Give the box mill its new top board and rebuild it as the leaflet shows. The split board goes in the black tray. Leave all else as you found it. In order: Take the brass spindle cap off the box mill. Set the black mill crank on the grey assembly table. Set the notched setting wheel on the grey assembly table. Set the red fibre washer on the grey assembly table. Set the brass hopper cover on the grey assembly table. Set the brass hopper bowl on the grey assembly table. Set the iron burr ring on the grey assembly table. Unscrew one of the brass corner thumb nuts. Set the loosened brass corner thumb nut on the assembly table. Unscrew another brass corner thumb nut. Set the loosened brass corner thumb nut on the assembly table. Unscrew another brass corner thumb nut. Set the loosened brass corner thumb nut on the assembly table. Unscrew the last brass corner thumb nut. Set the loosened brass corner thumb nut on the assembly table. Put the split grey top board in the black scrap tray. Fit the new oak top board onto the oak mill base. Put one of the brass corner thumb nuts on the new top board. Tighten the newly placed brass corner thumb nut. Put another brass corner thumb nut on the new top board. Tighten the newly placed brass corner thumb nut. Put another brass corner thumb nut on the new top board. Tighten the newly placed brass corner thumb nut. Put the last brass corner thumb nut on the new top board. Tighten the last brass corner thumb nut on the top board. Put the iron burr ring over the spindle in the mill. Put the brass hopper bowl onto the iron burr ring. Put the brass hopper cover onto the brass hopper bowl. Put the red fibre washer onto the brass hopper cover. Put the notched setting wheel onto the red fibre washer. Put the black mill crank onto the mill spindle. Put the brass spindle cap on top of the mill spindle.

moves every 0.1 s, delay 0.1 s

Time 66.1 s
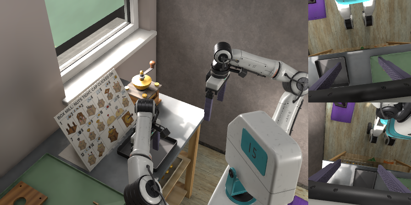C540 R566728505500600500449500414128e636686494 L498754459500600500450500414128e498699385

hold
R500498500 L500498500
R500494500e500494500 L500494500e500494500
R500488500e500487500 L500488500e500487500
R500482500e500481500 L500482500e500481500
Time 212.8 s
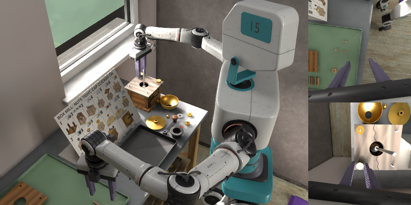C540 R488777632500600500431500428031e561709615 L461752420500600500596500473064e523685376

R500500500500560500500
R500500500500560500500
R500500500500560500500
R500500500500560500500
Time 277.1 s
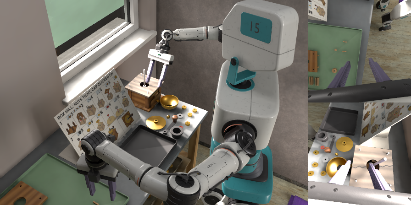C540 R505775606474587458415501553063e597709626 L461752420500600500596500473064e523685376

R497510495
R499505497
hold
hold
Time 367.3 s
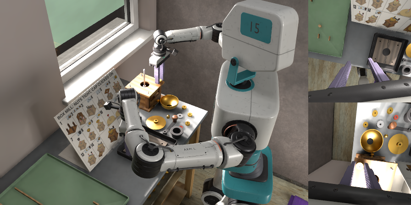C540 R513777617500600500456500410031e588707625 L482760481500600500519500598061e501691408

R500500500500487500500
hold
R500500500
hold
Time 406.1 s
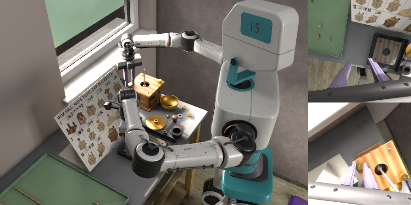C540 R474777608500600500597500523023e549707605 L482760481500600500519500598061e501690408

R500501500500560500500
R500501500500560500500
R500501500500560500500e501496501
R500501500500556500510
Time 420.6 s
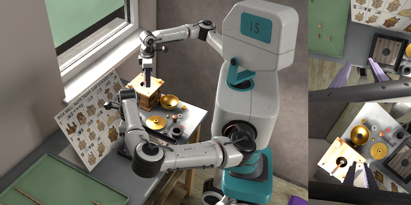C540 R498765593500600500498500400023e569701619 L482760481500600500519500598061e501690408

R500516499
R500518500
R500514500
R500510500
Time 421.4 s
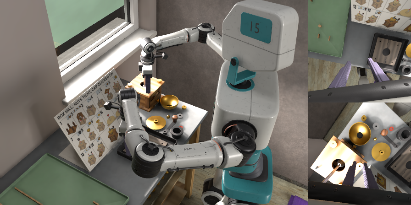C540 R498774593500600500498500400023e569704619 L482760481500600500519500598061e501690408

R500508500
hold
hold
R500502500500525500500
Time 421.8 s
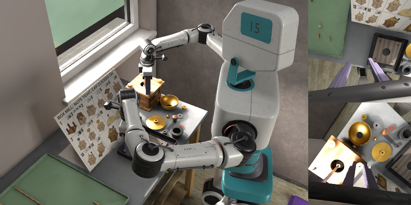C540 R498776593500600500498500400023e568705619 L482760481500600500519500598061e501690408

R500502500500550500500
R500502500500559500500
R500502500500560500500e500499501
R500502500500561500500
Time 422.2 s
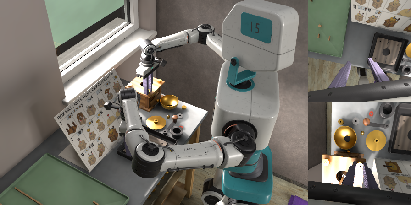C540 R498776593500600500435500424023e568706619 L482760481500600500519500598061e501690408

R500502500500561500500
R500502500500561500500
R500502500500561500500e500499501
R500502500499560500500
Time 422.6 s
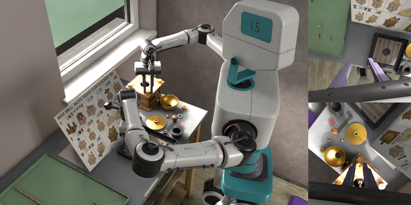C540 R498776593500600500400500504023e568706619 L482760481500600500519500598061e501690408

R500502500499560500500
R500502500500561500500
R500502500500561500500e500499501
R500502500500560500500
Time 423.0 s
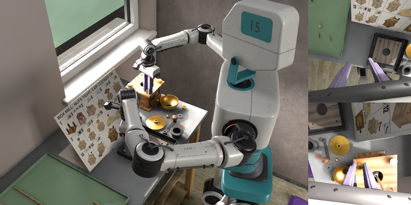C540 R498776593500600500441500581023e568706619 L482760481500600500519500598061e501690408

R500501500500560500500
R500501500500561500500
R500501500500561500500e501498500 Le500500501
R500501500500560500500
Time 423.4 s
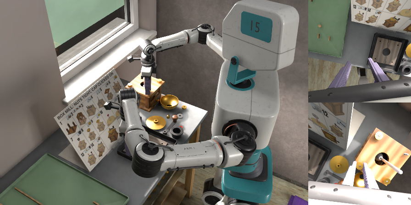C540 R498776593500600500526500596023e568706619 L482760481500600500519500598061e501690408

R500501500500560500500
R500500500500560500500
R500500500500560500500
R500500500500560500500e501497500 Le500500501
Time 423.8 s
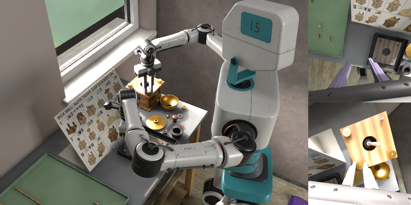C540 R498776593500600500592500540023e568705619 L482760481500600500519500598061e501690408

R500500500500560500500
R500500500500560500500
R500500500500556500510
R500500500500536500508
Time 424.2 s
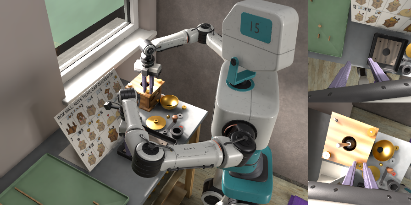C540 R498776593500600500588500453023e568705619 L482760481500600500519500598061e501690408

hold
hold
hold
hold
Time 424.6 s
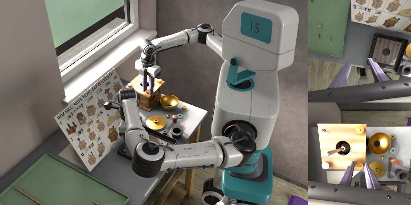C540 R498776593500600500577500436031e568705619 L482760481500600500519500598061e501690408

hold
hold
R500500501500475500500
R500500500500450500500
R500500500500441500500e501498500
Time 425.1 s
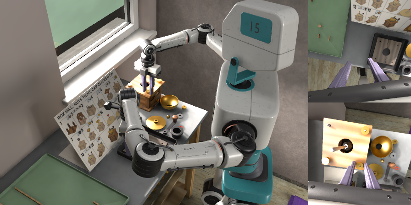C540 R498776593500600500590500457031e568705619 L482760481500600500519500598061e501690408

R500500500500440500500
R500499500500440500500
R500500500500440500500
R500500500500440500500
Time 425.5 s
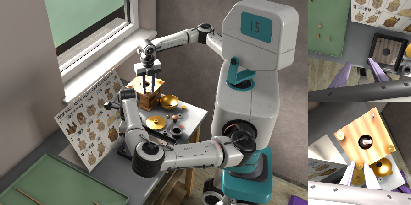C540 R498776593500600500590500544031e568705619 L482760481500600500519500598061e501690408

R500500500500440500500e501498500 Le500500501
R500500500499440500500
R500500500499440500500
R500500500500440500500
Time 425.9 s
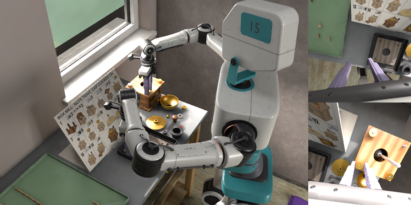C540 R498776593500600500522500598031e568705619 L482760481500600500519500598061e501690408

R500500500500440501500
R500500500500440500500e500499499
R500500500500440500500
R500500499500440500500
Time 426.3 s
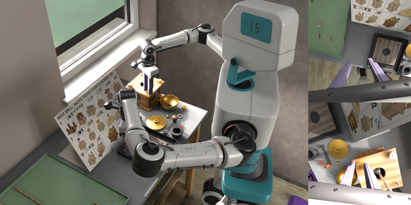C540 R498776593500600500437500578031e569705619 L482760481500600500519500598061e501690408

R500500500500440500500
R500500500500440500500e500498499
R500500500500440500500
R500500500500440500500
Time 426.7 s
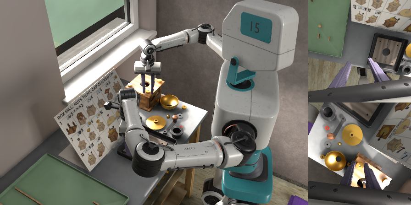C540 R498776593500600500400500499031e568705619 L482760481500600500519500598061e501690408

R500500500500440500500
R500500500500440500500
R500500500500440500500e500498500 Le500501500
R500500500500440500500
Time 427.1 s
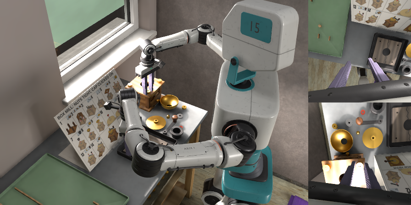C540 R498776593500600500430500429031e568706619 L482760481500600500519500598061e501690408

R500500500500444500469
R500500500500465500500
hold
hold
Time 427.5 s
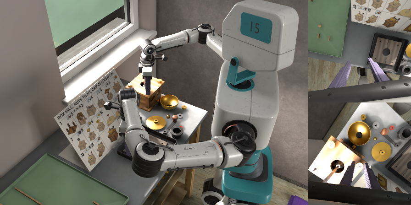C540 R498776593500600500498500400031e568705619 L482760481500600500519500598061e501690408

R500500500500500500500
hold
hold
hold
R500500500500525500500
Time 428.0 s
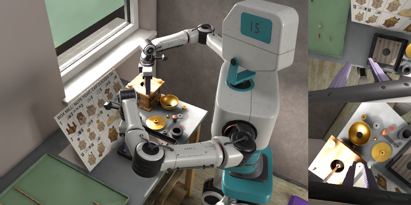C540 R498776593500600500498500400023e568706619 L482760481500600500519500598061e501690408

R500500500500550500500
R500500500500559500500e500498500
R500500501500560500500
R500501501500560500500
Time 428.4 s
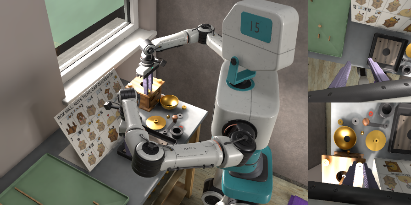C540 R498776593500600500435500424023e569705619 L482759481500600500519500598061e501690408

R500501501500560500500
R500501501500560500500e499498500 Le501500500
R500501500500560500500 Le500504500
R500501501500560500500
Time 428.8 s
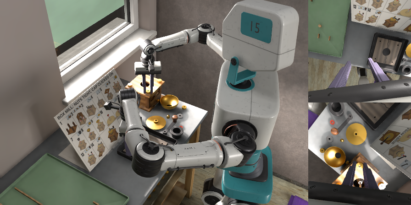C540 R498776593500600500400500504023e569705619 L482760481500600500519500598061e501689408

R500501501500560500500
R500501501500560500500
R500501500500560500500
R500501500500560500500
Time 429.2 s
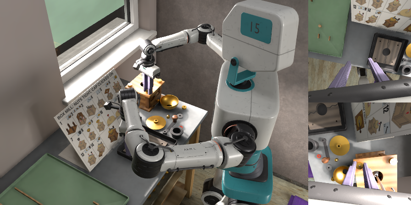C540 R498776593500600500441500581023e568705619 L482760481500600500519500598061e501691408

R500501500499560500500e500497499
R500501500499560500500
R500501500500560500500
R500501500500560500500
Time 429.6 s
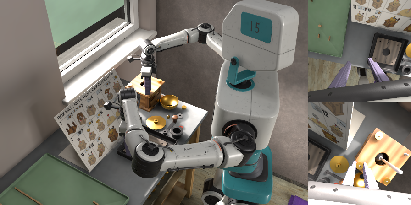C540 R498776593500600500526500597023e568705619 L482760481500600500519500598061e501690408

R500501500499560500500
R500501500499561500500
R500501500500561500500e501498500 Le500501500
R500501500500560500500
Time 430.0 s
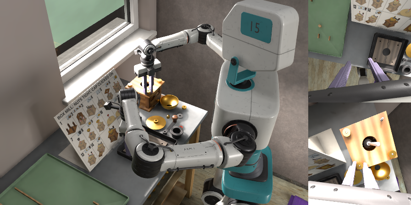C540 R498776593500600500592500539023e568705619 L482760481500600500519500598061e501690408

R500501500500560500500
R500501500500560500500
R500501500500556500510
R500501500500535500507
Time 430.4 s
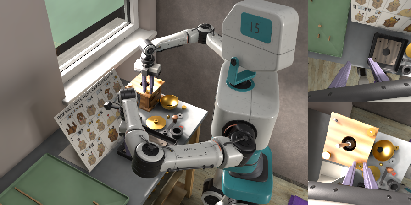C540 R498777593500600500588500453023e568705619 L482760481500600500519500598061e501691408

hold
R500501500500502500500
hold
hold
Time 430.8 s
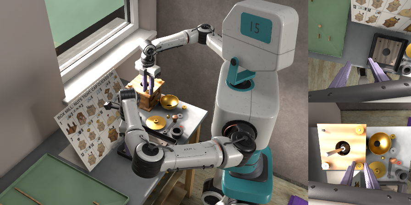C540 R498777593500600500576500436031e568706619 L482760481500600500519500598061e501691408

R500499500
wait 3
R500500500500475500500e499496499
R500500500500450500500
R500500500500441500500
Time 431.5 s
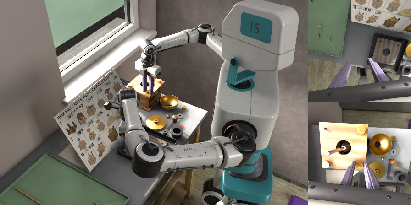C540 R498777593500600500585500447030e568705619 L482760481500600500519500598061e501690408

R500501500500440500500
R500500500500440500500
R500500500500440500500
R500500500500440500500e501499500
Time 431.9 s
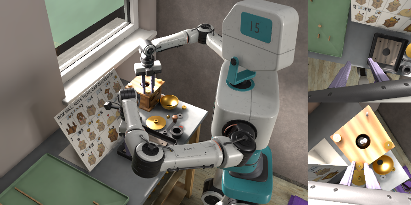C540 R498777593500600500594500533030e568705619 L482760481500600500519500598061e501690408

R500500500500440500500
R500500500500440500500
R500500500499440500500
R500500500499440500500e500499501
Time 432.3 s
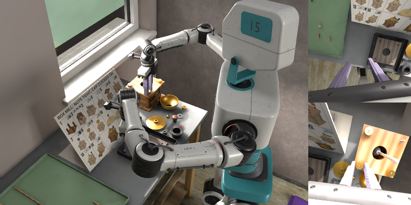C540 R498777593500600500533499594030e568705619 L482760481500600500519500598061e501690408

R500500500500440500500
R500500500500440501500
R500500500500440500500
R500500500500440500500
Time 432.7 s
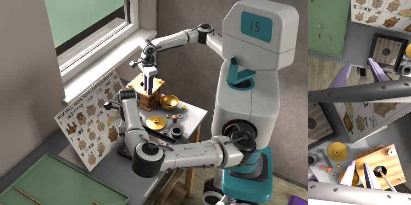C540 R498777593500600500447500585030e568705619 L482760481500600500519500598061e501690408

R500500500500440500500e500497500 Le500500501
R500500500500440500500
R500500500500440500500
R500500500500440500500
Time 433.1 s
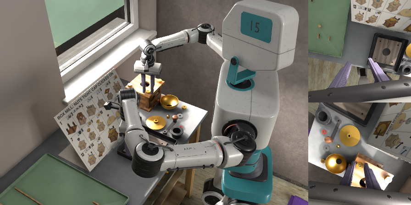C540 R498777593500600500401500511030e568705619 L482760481500600500519500598061e501690408

R500500500500440500500
R500500500500440500500
R500500500500440500500e500498500 Le500500501
R500500500500440500500
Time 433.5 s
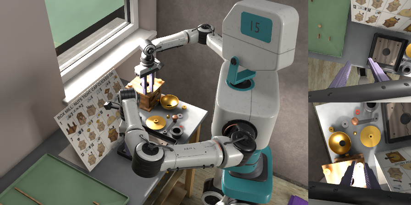C540 R498777593500600500430500429030e569706619 L482760481500600500519500598061e501690408

R500500500500444500469
R500500500500465500500
R500500500500487500500
hold
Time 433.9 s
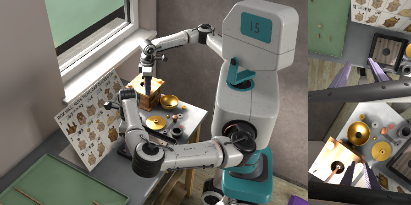C540 R498777593500600500497500400025e569706619 L482760481500600500519500598061e501690408

hold
hold
R500500500501525500500
R500500500500550500500
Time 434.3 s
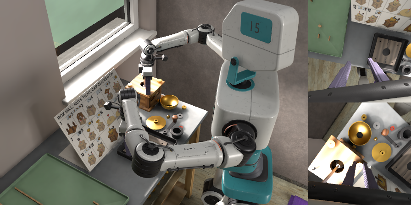C540 R498777593500600500494500400024e569706619 L482760481500600500519500598061e501690408

R500500500500559500500e500498501
R500500500500560500500
R500500500500561500500
R500500500500560500500
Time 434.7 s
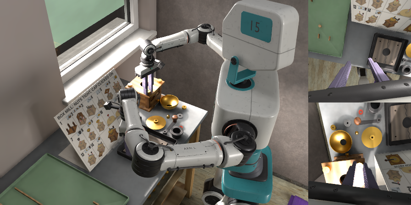C540 R498777593500600500419500441024e569705619 L482760481500600500519500598061e501690408

R500500500500560500500e500498500 Le500500501
R500500501500560500500
R500500501500560500500
R500500500500560500500
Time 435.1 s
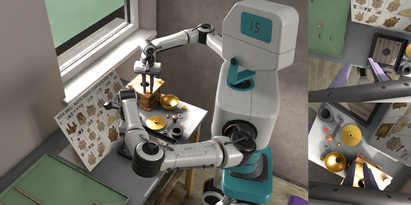C540 R498777593500600500403500526024e568705619 L482760481500600500519500598061e501690408

R500500500500560500500
R500500500500560500500e500498500 Le500500501
R500500500500560500500
R500500500499560500500
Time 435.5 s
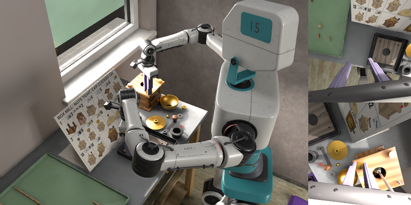C540 R498777593500600500460500592024e568705619 L482760481500600500519500598061e501690408

R501500500499560500500
R501500500500560500500
R500500500500560500500e500498501
R500500500500560500500 Le499503501
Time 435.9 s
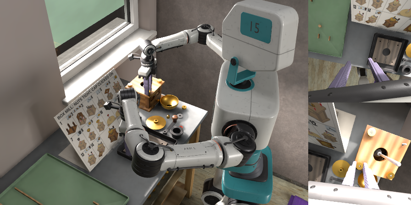C540 R498777593500600500547500588024e568706619 L482760481500600500519500598061e501690408

R500500500500560500500
R500500500500560500500e501498500 Le500502500
R500500500500560500500
R500500500500561500500
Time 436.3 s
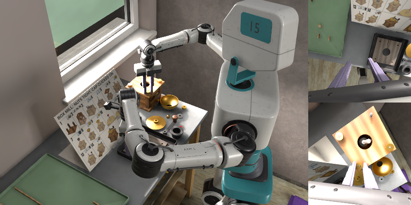C540 R498777593500600500598500518024e568705619 L482760481500600500519500598061e501691408

R500500500500561500500
R500501500500556500510
R500500500500535500507
hold
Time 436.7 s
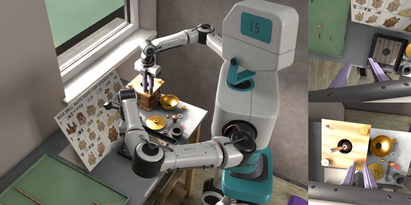C540 R498777593500600500580500439024e568705619 L482760481500600500519500598061e501691408

R500500500500502501500
hold
hold
hold
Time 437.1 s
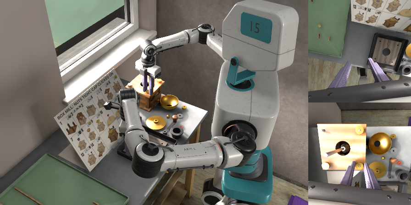C540 R498777593499600500576500435031e569706619 L482760481500600500519500598061e501691408

hold
R500500500500475499500e500497499
R500500500500450499500
R500500500500440500500
R500501500500440501500
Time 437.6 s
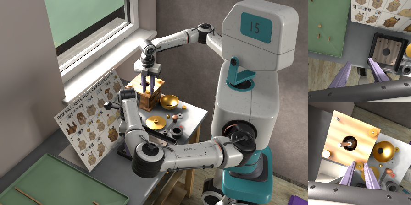C540 R498777593500600500597500478031e568705619 L482760481500600500519500598061e501691408

R500500500500440500500
R500500500500440500500e499498500
R500500500500440500500
R500500500500440501500
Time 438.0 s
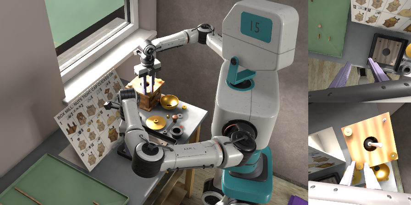C540 R498777593500600500578500562031e568705619 L482760481500600500519500598061e501690408

R500500500500440500500
R500500500500440500500
R500500500500440500500
R500500500500440500500e500498501
